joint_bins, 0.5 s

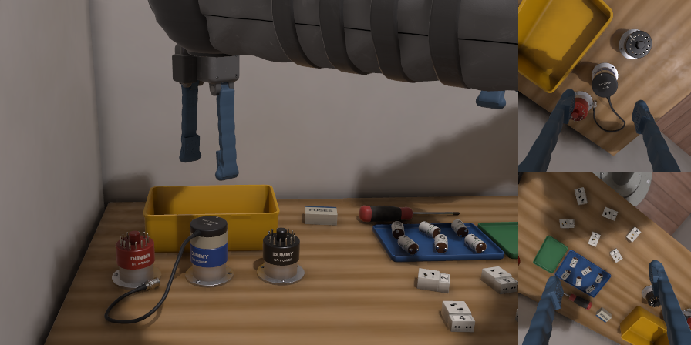R joints 99 37 -77 120 -120 128 -151, 400 -115 298, 0 0 -100, -21 98 0, 124. L joints 91 23 -89 59 -126 112 -91, 676 181 186, 0 0 -100, -100 1 0, 84. Camera -4 610 431, 75 -58 -31, -61 -80 1

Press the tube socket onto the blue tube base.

128 128 128 128 128 128 128 255 129 128 128 128 128 128 128 173
